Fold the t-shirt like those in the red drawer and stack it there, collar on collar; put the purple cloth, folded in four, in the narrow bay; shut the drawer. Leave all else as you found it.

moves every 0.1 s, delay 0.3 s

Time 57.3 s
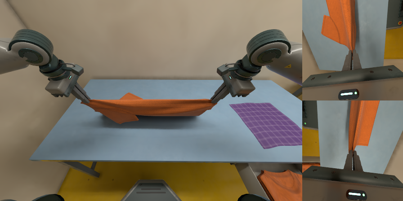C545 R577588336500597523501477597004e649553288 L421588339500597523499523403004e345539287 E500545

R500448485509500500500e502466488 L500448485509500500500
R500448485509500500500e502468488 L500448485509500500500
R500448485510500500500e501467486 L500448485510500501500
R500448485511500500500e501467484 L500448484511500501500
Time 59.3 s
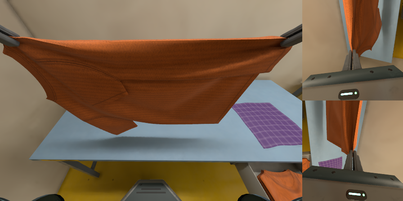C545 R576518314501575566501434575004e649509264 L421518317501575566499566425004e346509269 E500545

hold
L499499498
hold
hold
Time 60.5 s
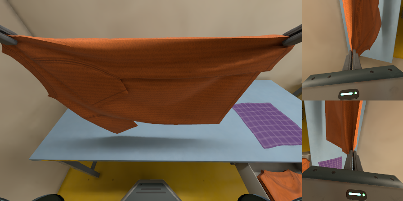C545 R576517313501575567501433575004e649508264 L421517316501575566499566425004e346509268 E500545

hold
hold
hold
hold
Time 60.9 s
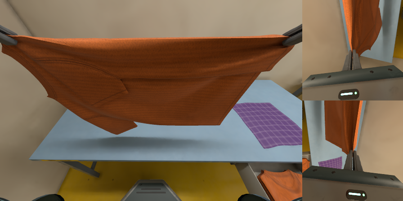C545 R576517313501575567501433575004e649508264 L421517316501575566499566425004e346509268 E500545

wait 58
R500498495 L500498495
R500497491 L500497491
R500496485 L500496485
R500495480 L500495480
R500494477 L500494477
R500494476 L500494476
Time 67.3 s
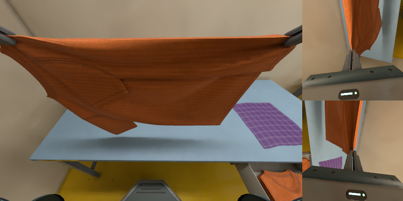C545 R576517312501575567501433575004e649508263 L421517315501575566499566425004e346508268 E500545

R501494476 L500494476
R501494476 L500494476
R501494476 L500494476
R500494476e500494489 L500494476
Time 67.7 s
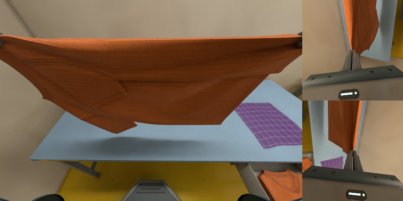C545 R576516306501574567501433574004e649507261 L420515309501575567499567425004e346507266 E500545

R500494477e500494489 L500494477
R500495479e500494490 L500495479
R500495483 L500496483
R500498488 L500498488
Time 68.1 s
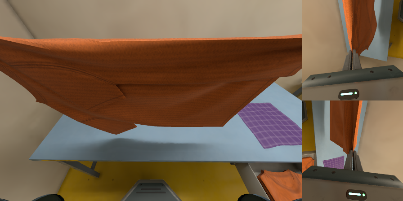C545 R576514299501574567501433574004e649505259 L420514302501574567499567426004e346505264 E500545

R500506495499500500500 L500507495499500500500
R500517503498500500500 L499516503498500500500e496508499
R500529512496500500500 L499529512496500500500e493515503
R500538520494500500500 L500538520494500500500e492519507
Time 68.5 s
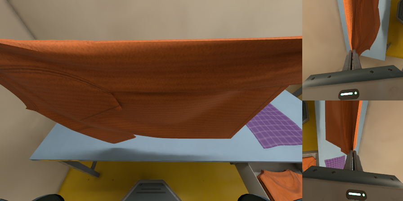C545 R576513294501574567501433574004e649503256 L420513297501575567499567425004e347504262 E500545

R500543527492500500500 L500543527492500500500
R500543532491500500500 L500543532492500500500
R500541535491499500500 L500541535491500500500
R500540537491500500500 L500539537491500500500
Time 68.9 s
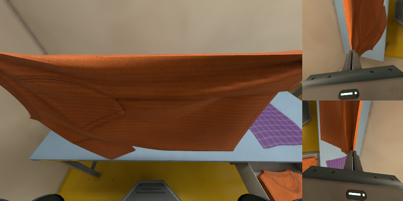C545 R576522298501577563501437577004e650507258 L420522301501578563499563422004e345507263 E500545

R500538538491500500500e501518519 L499538538491500500500
R501538539491500500500 L499537538491500500500
R501537539492500500500 L499537538492500500500
R500537538493500500500 L500537538492500500500
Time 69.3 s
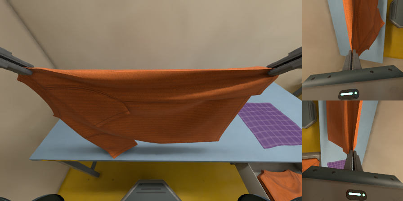C545 R576535309501584555501445584004e652513263 L421535312501584555499555416004e344514268 E500545

R500538538493500500500 L500538539493500500500e502515519
R500538539494500500500 L500538539494500500500
R500538539494500500500 L499538539495500500500
R500537539495500500500 L499537539495500500500
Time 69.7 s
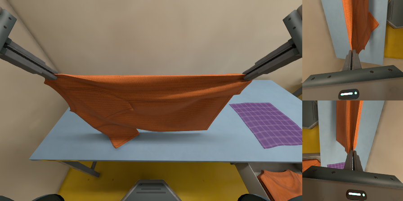C545 R576547321501589547501453589004e652519269 L421546324501589546499546411004e344519275 E500545

R500537539495500500500 L499537539495500500500
R500537540495500500500e492514522 L500537540495500500500
R500537540494500500500e492513522 L500537540495500500500
R500537540494500500500e490512523 L500537540494500500500
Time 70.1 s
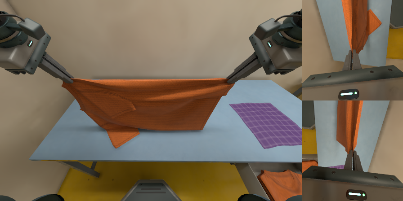C545 R576559333500592540501460592004e651524276 L421559337501592540499540408004e345524280 E500545

R500537540495500500500 L499537540494500501500
R501537540495500499500 L499537540494500500500
R500537540495500499500 L499537540495500500500
R500536539495500500500 L500537540495500500500e513512525
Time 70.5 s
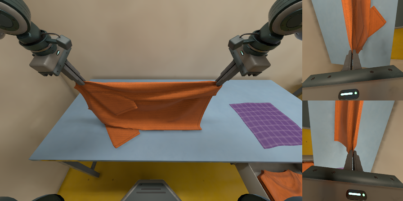C545 R577570346500594534501466594004e649528283 L421570349501594534499534406004e348529287 E500545

R500537540495500500500 L500537539495500500500e515511526
R500536540495500500500 L500536539495500500500e517511527
R501537540495500500500 L500536539495500501500e518513528
R500537539495500500500 L499537540495500500500e520515529
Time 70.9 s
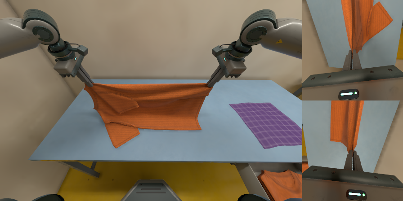C545 R577582358500596528501472596004e645533290 L421582361501596527499527404004e351533294 E500545

R500537539495500500500 L499538540495500501500e521515529
R500537539496500500500 L499537540496500500500e522514528
R500537540496500500500 L500537539496500500500
R500537540497500500500 L500537539497500500500
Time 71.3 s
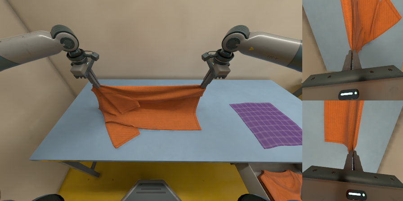C545 R577594370500598521501479598004e640537298 L421594373501598521498521402004e356537302 E500545

R500537539497500499500 L500537539497500500500
R500537539497500499500 L499538539497500500500
R500538539497500499500 L500537539497500500500
R500538539496500500500 L500537539497500501500
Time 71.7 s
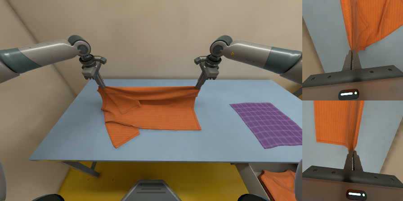C546 R577606383500599516501484599004e634542306 L422606386501599516498516401004e363541310 E500545

R500538539497500500500 L500538539497499501500
R500538539497500500500 L500538539496499501500
R500538538497501500500 L499538538
R500538538497501499500 L499539538497500500500e547521530
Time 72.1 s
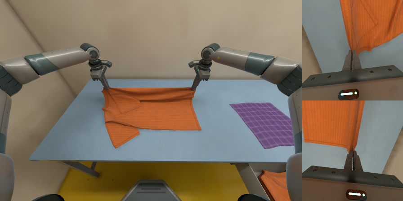C546 R577618395500599512501488599004e626548314 L422618398501599512498512401004e371547318 E500545

R500539537497500499500 L499539537497500500500e552525530
R499538537497500499500 L500539537497500500500e559524529
R500537534 L500537534e562528529
R500534531498500500500 L500534531498500501500
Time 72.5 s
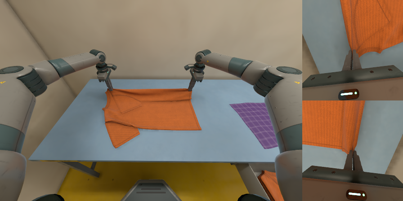C546 R578631407500600507501493600004e615555322 L422631410501600507499507400004e383554326 E500545

R500527525 L500527525
R500520517 L501520517
R500512509500500499500 L500511509
L500505503
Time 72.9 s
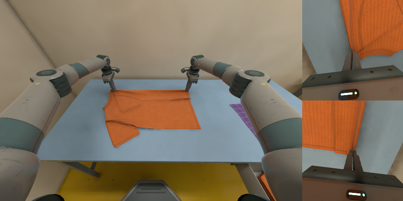C546 R578643417499600503501497600004e598562330 L422643420501600504499504400004e400562334 E500545

hold
hold
hold
hold
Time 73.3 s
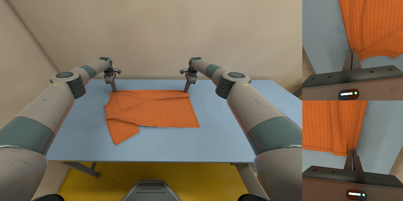C546 R578647421500600503501497600004e586566334 L422647425500600504498504400004e412566337 E500545

R499499497
hold
L500498495
L500498494
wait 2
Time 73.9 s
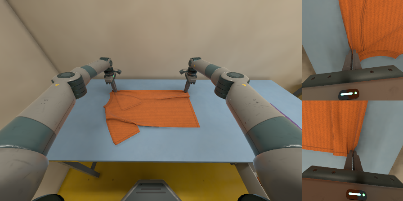C546 R578647422500600503501497600004e585567335 L422647425500600504499504400004e413566338 E500545

hold
hold
R500499497500500500536 L501499497499500500536
hold
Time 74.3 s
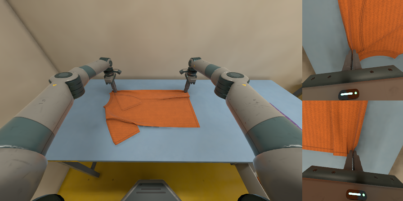C546 R578647422500600503501497600004e585567335 L422647424500600504498504400004e411566337 E500545

hold
hold
hold
hold
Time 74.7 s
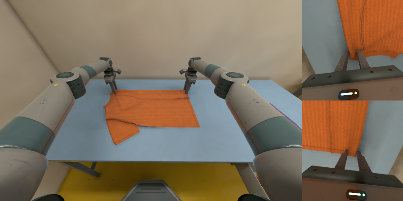C546 R578648422500600503501497600040e585567335 L422647424500600503499503400040e412566337 E500545

L500498496
R500490496 L500490495501500500500
R500480494501500500500 L500480494
R500464491502500500500 L499464492502500500500
R500452488503500500500 L501452488503500500500
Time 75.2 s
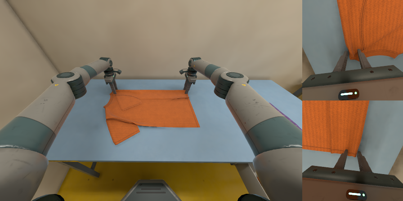C546 R578648422500600503501497600040e585567335 L422647424500600503498503400040e413566337 E500545

R500453479 L503453477
R500462468 L506461463e451474481
R500475459 L509475451
R500485455499500501500 L513485443498500499500
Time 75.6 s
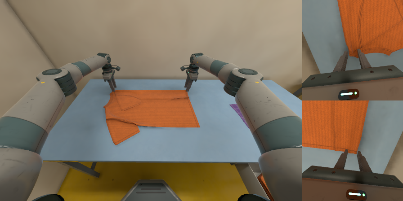C546 R578637420501600505501495600040e593562332 L422637422500600505498505400040e405561335 E500545

R499490454 L516491439
R499494455498500501500 L519494438
R499496456e528493483 L520495438e471494481
R499496456497500500500 L521496438497500499500
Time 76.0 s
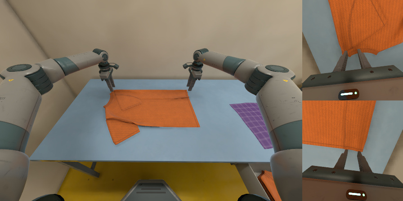C546 R577629409501600506501494600040e608555326 L425629409500600506498506400040e388553329 E500545

R499496457 L521497438
R498497456 L521498438
R499498457498500501500 L520498438497500500500
R499498457 L521498438e488498490
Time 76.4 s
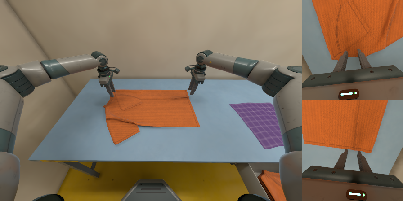C546 R577627396501600505501495600040e619552320 L430627390500600505499505400040e376551322 E500545

R499498457498500501500 L521498439e488497490
R499498457498500500500 L521499439498500500500e491497492
R499498456 L521499439
R499498455498500500500 L520500439497500499500
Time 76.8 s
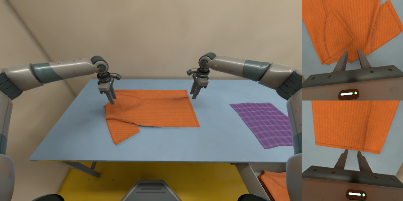C546 R576627383500600504501496600040e627551313 L436626372500600504499504400040e370551317 E500545

R499498455498500500500 L520499439
R499499454 L519500438497500500500
R500502453498500500500 L519503438
R500506452 L517507439498500500500e503502502
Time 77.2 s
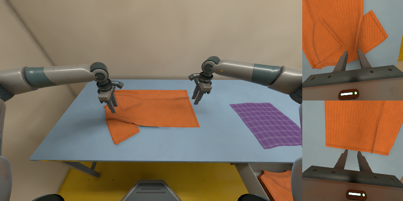C546 R576627370500600502501498600040e634551308 L442627354500600503499503400040e367550315 E500545

R500515453 L516516443e503507503
R500525455e514511483 L514525447e504515505
R500533459 L512533453
R500536464 L510536460
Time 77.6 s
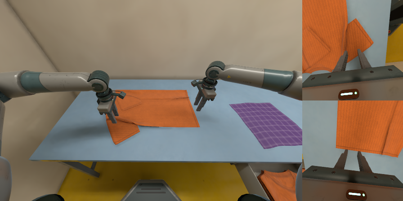C545 R575628356500600501501499600040e639552301 L447628335500600501499501400040e366551314 E500545

R499531471 L508532468
R500525478 L505525475
R499515486 L503515484
L502508491
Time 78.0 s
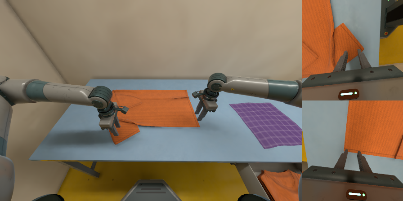C545 R575637344501600501501499600040e644555296 L451637321500600501499501400040e367556316 E500545

hold
R500500498
hold
hold
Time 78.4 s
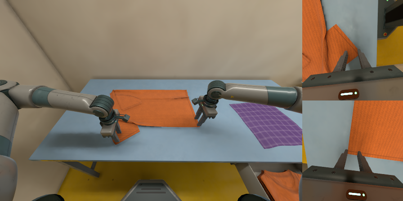C545 R575643339500600500501500600040e645559294 L452642316500600500499500400040e368561316 E500545

hold
L499499499
L499499500
L499500501
L499500501
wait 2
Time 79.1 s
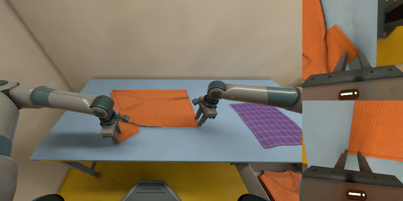C545 R575643339500600500501500600040e645559294 L452643316500600500499500400040e368561316 E500545

hold
R500502500 L499502500
R500505501 L498505500
R500509501 L498509501
R500512502 L497512501
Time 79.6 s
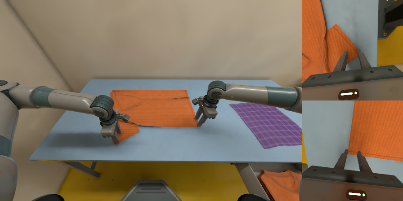C545 R575643339500600500501500600040e645559294 L452643317500600500499500400040e368561316 E500545

R500513502 L497513501
R501513502 L497513501
R501510501500500500500 L497511501
R501507501 L498508500
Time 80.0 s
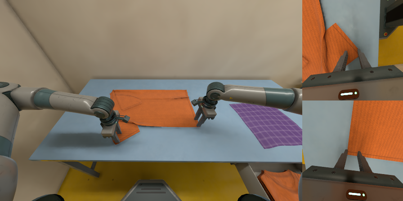C545 R575646340500600500501500600040e645560294 L451646317500600500499500400040e368563316 E500545

R500504500 L498504500500500500500
hold
hold
hold
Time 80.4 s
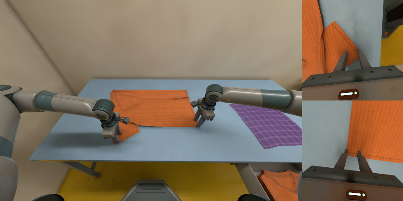C545 R576649341500600500501500600040e644562295 L451649318500600500499500400040e367565315 E500545

R500501499500500500497 L499501499500500500497
hold
L500501499500500500497
R499501499499500500497
L500501499500500500497
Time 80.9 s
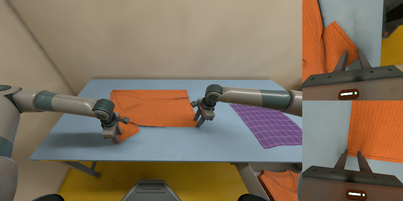C545 R576649341500600500501500600038e644562295 L450649318500600500499500400037e367565315 E500545

R499501499499500500497
L499501499500500500497
R500501498500500500497
L499501499500500500497
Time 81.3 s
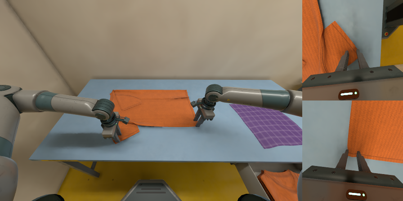C545 R576649341500600500501500600034e644562295 L450649318500600500498500400032e367565315 E500545

R500501498500500500497
L500501499500500500497
R500502498499500500497
L500501499500500500497
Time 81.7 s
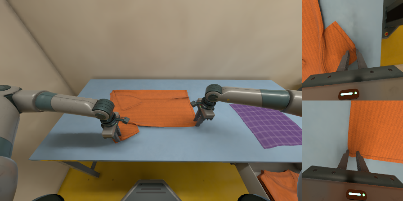C545 R576649341500600500501500600028e644562295 L450649318500600500498500400026e367565315 E500545

R500502498499500500497
L500501499500500500497
R500501497500500500497
L499501499500500500497
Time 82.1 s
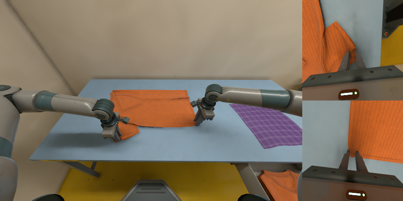C545 R576649341500600500501500600023e644562295 L450649318500600500498500400021e367565315 E500545

R500501497500500500497
L499501499500500500497
R500501498499500500497
L500501499500500501497
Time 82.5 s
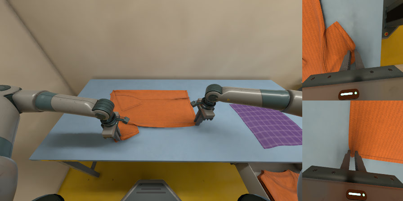C545 R576649341500600500501500600017e644562295 L451649318500600500498500400015e367565315 E500545

R500501499499500500497
L500501499500500501497
R500502498500500500497
L500501499500500500497
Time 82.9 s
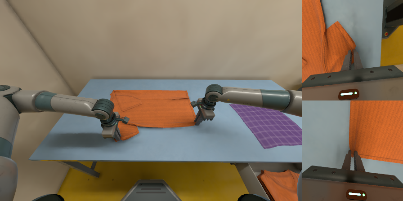C545 R576649341500600500501500600012e644562295 L450649318501600500498500400009e367565315 E500545

hold
hold
hold
R500501498499500500508
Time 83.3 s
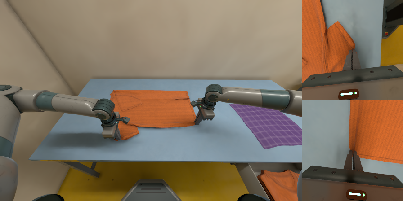C545 R576649341500600500501500600005e644562295 L450649318500600500498500400002e368565315 E500545

L499501499500500500508
hold
hold
hold
hold
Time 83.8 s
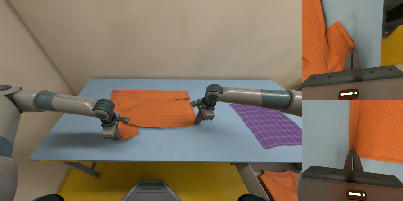C545 R576649341500600500501500600005e644562295 L450649318500600500498500400003e368565315 E500545

hold
hold
R499502498500500500492 L500501499500500500492
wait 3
R500501498
hold
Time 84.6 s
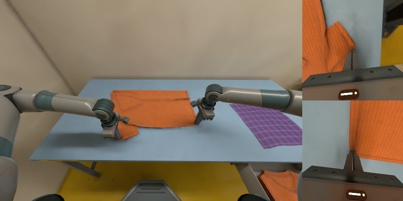C545 R576649341500600500501500600004e644562295 L450649318500600500498500400002e367565315 E500545

hold
R500498498 L500493499
R500494499 L499484500
R500488500 L499471503
R499483501e499490502 L500461507e499471502
R499481503 L500456512
R500480504 L500456516
R500482506 L500457521
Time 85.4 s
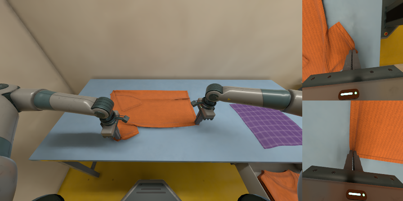C545 R576648341500600500501500600004e644561295 L450646318500600500498500400002e367563315 E500545

R500482508 L500459525
R499483510 L500462530
R500484511 L500465532
R500486512 L500468536
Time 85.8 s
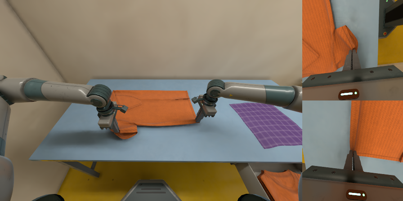C545 R576642342500600500501500600004e644558295 L450633323500600499498499400002e367553315 E500545

R500487512 L500471538
R500488513 L500475541
R500490514 L500478542501500500500
R500491514 L500481544e512490509
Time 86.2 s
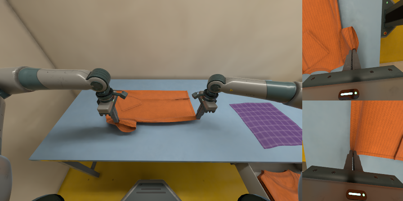C545 R576638346500600500501500600004e643556296 L451621333500600499498499400002e368547316 E500545

R500492515 L499485545e514491510
R500493515 L499488546
R500495515 L499491547
R500497516 L499495548
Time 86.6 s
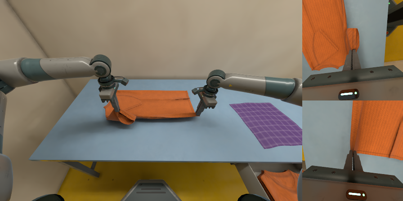C545 R576635350500600500501500600004e642555298 L451614346500600499498499400002e371544318 E500545

R500498516 L500499548
R500499516 L500503547
R500500515 L500505547
R500502514e492499509 L500509546e524505516
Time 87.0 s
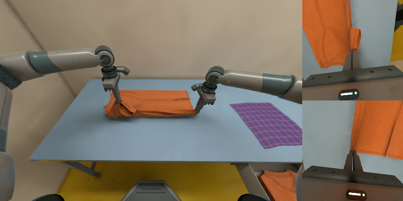C545 R576633355500600500501500600004e640554300 L451611360500600499498499400002e376542321 E500545

R500503514 L500513545
R500505514 L499517544
R500506514 L499521543
R500508513 L499525540
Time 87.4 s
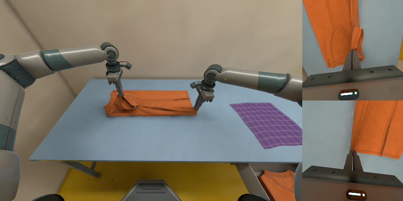C546 R576633360500600500501500600004e638554303 L452612375500600499498499400002e382543326 E500545

R500510512 L499529537
R499512511 L499532534
R499513510 L500536531
R500514508 L500539526
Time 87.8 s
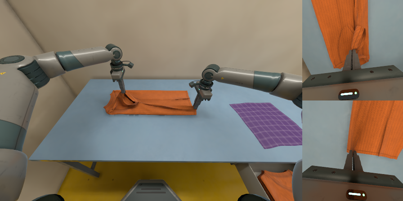C546 R576635365500600500501500600004e636555305 L452619388500600499498499400002e390547330 E500545

R500515507 L500542521e524524510
R500515505 L499541516
R499514503 L499539511
R499512501 L499532506
